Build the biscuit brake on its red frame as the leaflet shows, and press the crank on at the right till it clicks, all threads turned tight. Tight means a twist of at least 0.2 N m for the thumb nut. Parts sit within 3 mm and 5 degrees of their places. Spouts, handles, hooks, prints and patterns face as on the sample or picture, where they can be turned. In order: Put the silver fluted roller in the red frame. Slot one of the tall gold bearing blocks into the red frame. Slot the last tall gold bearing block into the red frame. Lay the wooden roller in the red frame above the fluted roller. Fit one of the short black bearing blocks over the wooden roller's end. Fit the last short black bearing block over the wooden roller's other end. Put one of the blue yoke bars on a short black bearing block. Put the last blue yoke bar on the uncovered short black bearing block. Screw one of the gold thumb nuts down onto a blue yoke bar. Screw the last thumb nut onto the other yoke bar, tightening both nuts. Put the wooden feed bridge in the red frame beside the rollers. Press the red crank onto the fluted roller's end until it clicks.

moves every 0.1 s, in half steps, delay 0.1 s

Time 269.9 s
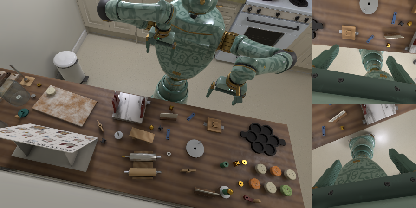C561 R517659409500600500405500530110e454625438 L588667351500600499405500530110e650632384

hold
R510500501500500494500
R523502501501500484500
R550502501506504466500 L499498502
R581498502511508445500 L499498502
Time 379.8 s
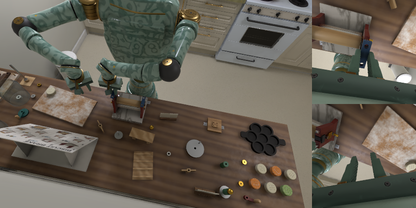C561 R422703378503600507411506455030e364640418 L456710379500600500402500517017e524635363

L499516502
L499518502
L500518500
L502518501
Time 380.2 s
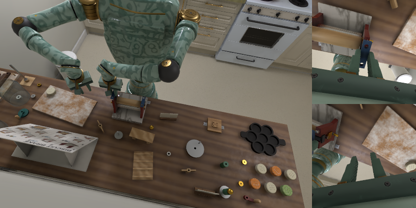C561 R422703378503600507411506455030e364640418 L456714380500600500402500517017e523637364

L502516501
L500514500
L499510502
L499506502
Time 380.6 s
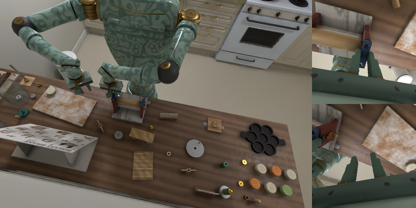C561 R422703378503600507411506455030e364640418 L456717379500600500402500517017e523640364

hold
hold
hold
L502504501
L502510501
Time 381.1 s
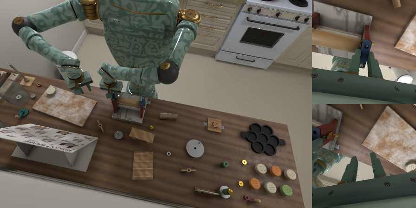C561 R422703378503600507411506455030e364640418 L456718379500600500402500517017e523640364

hold
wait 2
L500502500
hold
hold
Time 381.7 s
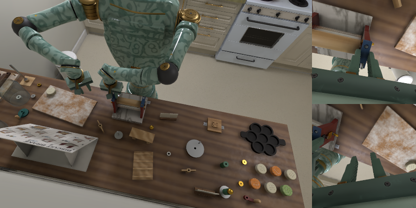C561 R422703378503600507411505455030e364640418 L456719379500600500402500517017e523641364

L502502501500500500511
L502500501
hold
L499498502
hold
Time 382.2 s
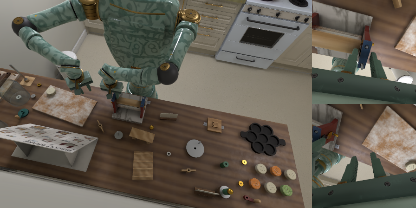C561 R422703378503600507411506455030e364640418 L456719379500600500402500517028e523641364

hold
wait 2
R492504491498488499516 L502490501
R486508479499472498500 L500478500
R482512463497452497500 L498460501
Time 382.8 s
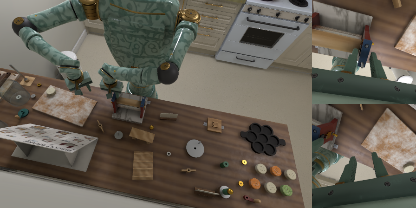C561 R420704375503600507416506446046e364641418 L456717379500600500402500517028e523639364

R485512454497438497500 L497446503
R502502471497448497500 L499450504
R518492495496466499500 L499462504
R515492505498482501500 L499480504e500492500
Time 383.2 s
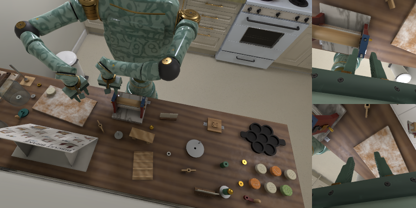C561 R420705369503600506439506421046e365643416 L456708380500600500402500517028e523633363

R505496504500494500500 L499494502e500502500
Le500504500
hold
hold
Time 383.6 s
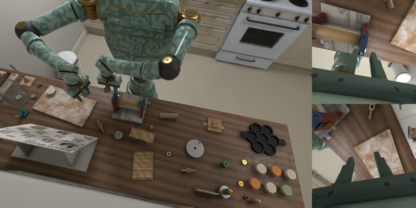C561 R421704369502600505444506418046e366643415 L455706380500600500402500517028e523632363

B502506505
B505517514
B509530524
R512498495 B512541533
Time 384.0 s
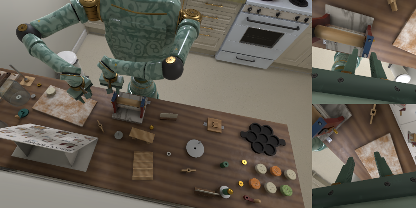C561 R430704364503600505447506415046e374643407 L464706376501600500401501514028e533632362

B513549539
B515556544
B516559547
B516560549
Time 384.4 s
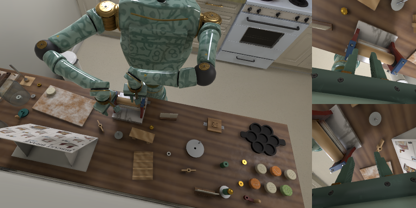C561 R466704347501600506458506409046e404643382 L498706363500600500400500500028e568632358

B515559548
B515555544
B513548539
B511539532
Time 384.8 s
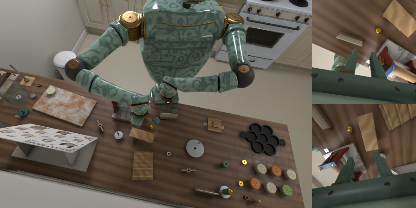C561 R501704335500600506470506405046e431643365 L531706355500600500401500488028e596632359

B508528523
B505516513
B502507505
B503505504
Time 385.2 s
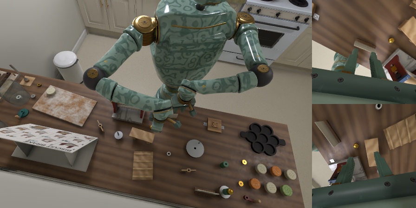C561 R519704331500600506476506403046e451643354 L547706353500600500402500482028e616632361

B507509509
B512516515
B515522520
B518527525
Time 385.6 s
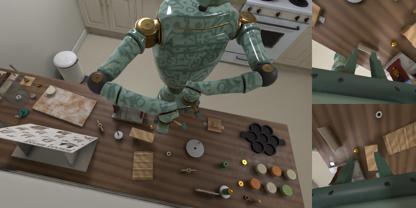C561 R527704328500600506479506402046e457643350 L554706350500600500402500479028e622632361

B521531529
B524534532
B525537534
B526538535
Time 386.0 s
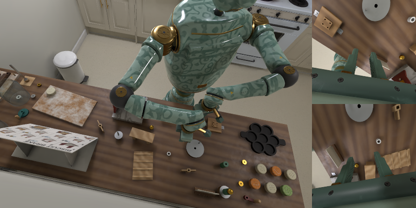C561 R557704318500600506489506401046e487643331 L582707343500600500405500469028e650632361

B526539536
B526538535
B525537534
B523534532
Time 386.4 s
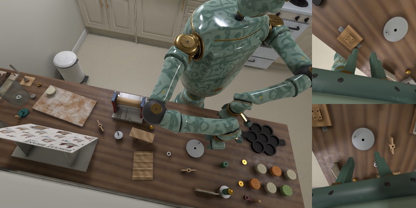C561 R585704312499600506499506400046e510643320 L607706340500600500408500460028e670632363

B521531529
B518527524
B515522520
B512516515
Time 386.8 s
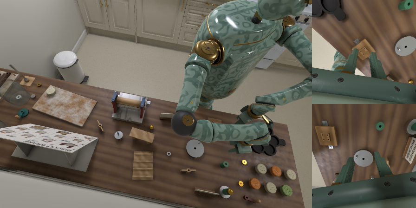C561 R610704309498600506507506400046e536643310 L630707338500600500412500452028e691632367

B507510510
B503504504
hold
hold
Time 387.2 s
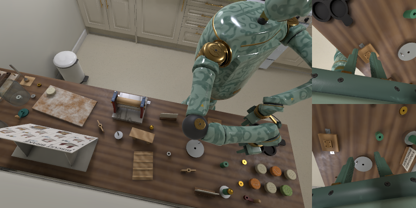C561 R617704308498600505509506401046e546643307 L636706338500600500413500450028e699632369

hold
hold
R511508497500488500500
R523520494501474498500
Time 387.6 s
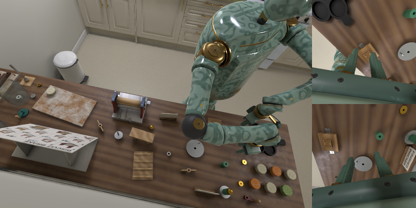C561 R617704308498600505511506401046e545643307 L636706338500600500413500450028e699632369

R541536489499454498500
R558550482497436495500
R568556481497426495500
R573558480497422497500
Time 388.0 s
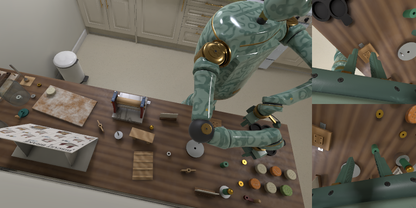C561 R627713305499600504548504412046e554650306 L636706338500600500413500450028e699632369

R575556479497422497500
R575556479497422495500
R571556480497424497500
R562556481497428497500
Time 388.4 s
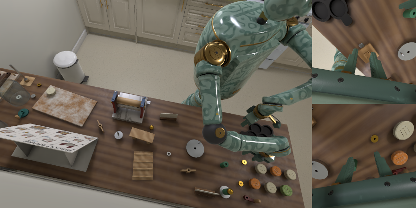C561 R644726300499600502589502454046e571660308 L636706338500600500413500450028e699632369

R541546487497446497500
R521532494497466497500
R507516498498482499500
hold
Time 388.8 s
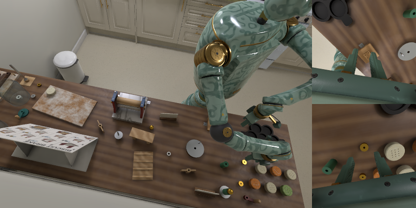C561 R651735298499600500599501488046e582667313 L636706338500600500413500450028e699632369

hold
hold
R500512500499502498500
R499528502
R499548502501502498500
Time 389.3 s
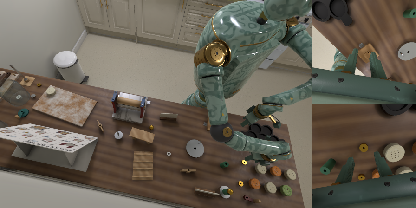C561 R651736298500600500599500488046e582668313 L636706338500600500413500450028e699632369

R499562502501502498500
R499560502
R501548502
R500532500
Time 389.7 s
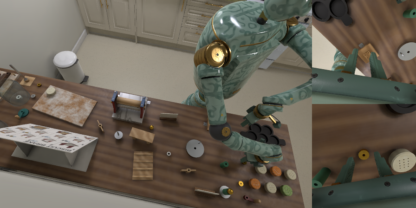C561 R652750298501600501599499487046e585675318 L636706338500600500413500450028e699632369

R500522500
R500510500
hold
hold
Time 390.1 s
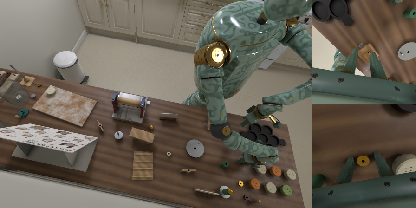C561 R652754298501600500599499487046e585676319 L636706338500600500413500450028e699632369

R499498502498500499460
R500500500498500499460
R500500500500500500469
hold
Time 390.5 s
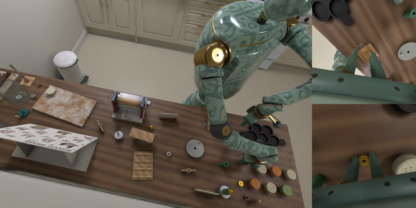C561 R652754298501600499599498487024e585676319 L636706338500600500413500450028e699632369

hold
hold
R499490502 L510502509500494500518
R499480502 L525504520500488500500
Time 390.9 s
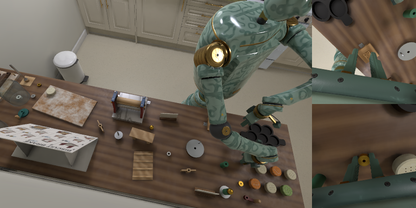C561 R652754298501600500599499487024e585676319 L636707339500600500414500450031e699632369

R500464500 L546508535500478500500
R501446498500502500500 L565512547500470500500
R492430491500512500500 L573514556500466500500
R484418483502522501500 L576516559502462501500
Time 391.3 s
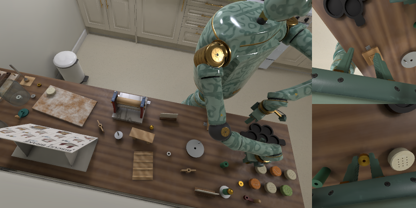C561 R651745298502600499599498485024e583673316 L648709347500600500424500435046e708631373

R474416475502526501500 L576514559502462499500e569498548
R466416473500528500500 L576514559501462498500
R466414481500528500500 L576516559501462498500
R471410491502528501500 L576516559502464499500
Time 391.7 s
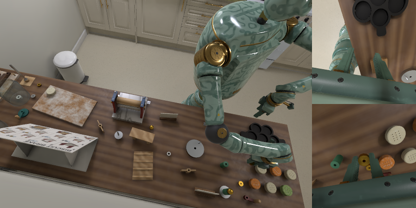C561 R645726293502600499594498466024e575664310 L664712360500600499446499416046e724630384

R475412499502528501500 L573516556502464501500
R480416504502526501500 L570514551500466500500
R485436508501520502500 L551510538501476498500
R492460506501512502500 L530506524501484498500
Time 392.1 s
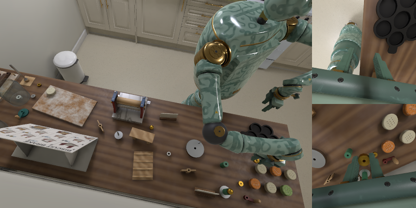C561 R640707293502600500585498447024e568652306 L681716372500600500471499404046e739630402

R495482503500506500500 L515502511
R498494499
hold
hold
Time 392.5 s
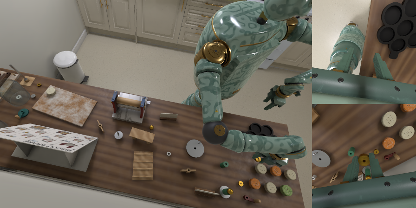C561 R640704293502600500583498445024e567650305 L683716374500600500475500403046e740630405

B500500499
B500499494
B499498483
B499496470
B498494459
